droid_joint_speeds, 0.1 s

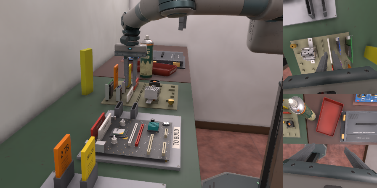R joints 102 59 -85 125 -76 99 -113, 475 -297 270, 0 0 -100, 0 -100 0, 128. L joints 93 46 -107 102 -91 75 -27, 605 278 74, 0 0 -100, 99 13 0, 20. Torso joints 789. Base. Camera 266 1342 411, 25 -91 -33, -96 -27 3

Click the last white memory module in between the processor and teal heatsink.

[0.00, 0.00, 0.00, 0.00, 0.00, 0.00, 0.00, 0.00, 0.00, 0.00, 0.00, 0.00, 0.00, 0.00, 0.00, 0.84, 0.000, 0.000, 0.000, 0.00]
